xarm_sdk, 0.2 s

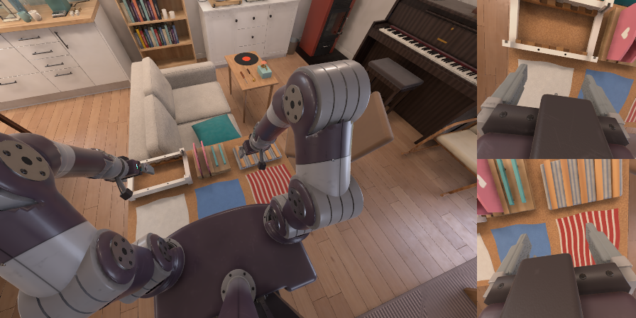R 373 -198 257, 33 1 -94, 1 -100 0, 94. L 393 269 281, 34 0 -94, 0 -100 0, 94. Base. Camera 6 -20 857, 50 -16 -85, -30 -95 0
right.set_servo_cartesian([372.8, -198.5, 257.1, -179.8, -19.5, 0.3])
right.set_gripper_position(850)
left.set_servo_cartesian([393.1, 269.2, 281.3, 179.7, -19.6, 0.1])
left.set_gripper_position(850)
base.move(0.0, 0.0, 0.0)

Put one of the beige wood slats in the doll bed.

right.set_servo_cartesian([371.7, -197.3, 257.7, -179.8, -19.6, 0.3])
left.set_servo_cartesian([391.9, 270.4, 281.4, 179.7, -19.7, 0.1])
base.move(2.6, -3.8, 0.0)
